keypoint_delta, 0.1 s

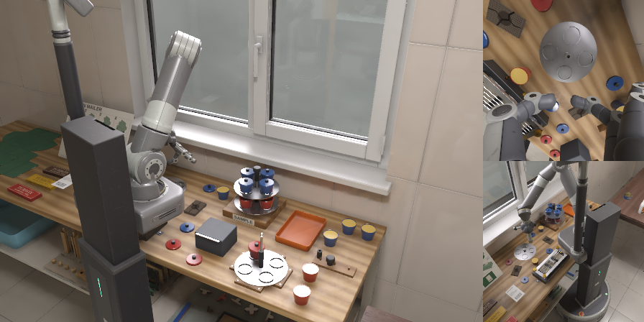R -333 943 1707, 0 100 -1, 92 1 39, 24, tips 0 -25 158, 30 122 160, 0 22 160, -30 122 160. Base. Camera 1098, 0 48 88, 100 0 0

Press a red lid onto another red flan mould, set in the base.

R466518536496500500503500504t500500500i500504496m500500500r500504496
